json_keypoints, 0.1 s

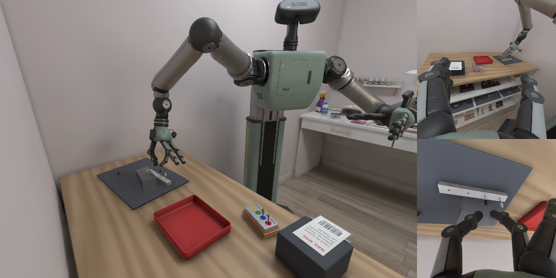R 205 -655 88, 30 -15 -94, 63 77 8, 12, tips 0 -16 145, 23 102 129, 0 14 147, -23 102 129. L 479 49 267, 0 -100 -7, -100 -1 5, 126, tips 0 76 145, 23 -74 147, 0 -74 147, -23 -74 147. Base. Camera 988 -640 453, -91 23 -33, 25 97 -1
{"right": {"points": [168.5, -637.1, 201.0, 194.8, -667.7, 86.9, 214.8, -642.9, 89.3], "thumb": [0.0, -15.7, 145.1], "index": [23.0, 102.1, 129.5], "middle": [0.0, 14.0, 147.1], "ring": [-23.0, 102.5, 129.3]}, "left": {"points": [478.0, 168.6, 275.3, 405.6, 48.3, 270.8, 551.5, 49.5, 262.8], "thumb": [0.0, 75.7, 144.9], "index": [23.0, -74.1, 146.5], "middle": [0.0, -74.1, 146.5], "ring": [-23.0, -74.1, 146.5]}, "base": [0.0, 0.0, 0.000]}

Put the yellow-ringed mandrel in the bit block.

{"right": {"points": [168.9, -637.8, 193.1, 194.7, -668.2, 78.7, 214.9, -643.3, 81.2], "thumb": [0.0, -15.9, 145.0], "index": [23.0, 102.4, 129.2], "middle": [0.0, 14.1, 147.0], "ring": [-23.0, 102.6, 129.2]}, "left": {"points": [477.9, 168.7, 275.2, 405.5, 48.4, 270.7, 551.4, 49.6, 262.9]}}
